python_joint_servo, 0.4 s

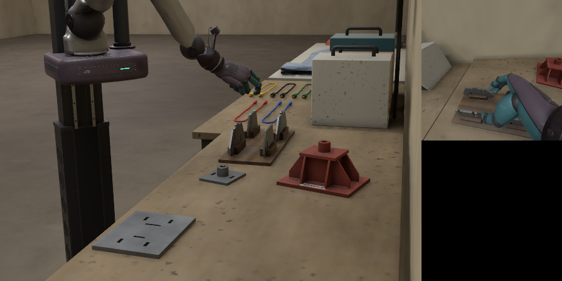R joints -14 52 39 119 -24 -23 32, 283 444 192, -45 51 -73, 78 62 -4, 54, tips 15 13 124, 24 81 125, 6 82 125, -10 40 66, -22 39 60. Torso joints 851. Base. Camera 1930 -482 521, -87 42 -26, 44 90 -2
arm.servo_j([-0.238, 0.915, 0.685, 2.078, -0.416, -0.396, 0.561])
arm.gripper.move(0.054)
arm.move_thumb(0.015, 0.013, 0.124)
arm.move_index(0.024, 0.081, 0.125)
arm.move_middle(0.006, 0.082, 0.125)
arm.move_ring(-0.010, 0.040, 0.066)
arm.move_little(-0.022, 0.039, 0.060)
torso.move(0.851)
base.move(0.000, 0.000, 0.000)

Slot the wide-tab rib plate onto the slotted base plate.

arm.servo_j([-0.163, 1.110, 0.787, 1.992, -0.639, -0.356, 0.553])
arm.move_thumb(0.015, 0.012, 0.124)
arm.move_index(0.024, 0.082, 0.125)
arm.move_middle(0.006, 0.081, 0.126)
arm.move_ring(-0.010, 0.040, 0.067)
arm.move_little(-0.021, 0.039, 0.060)
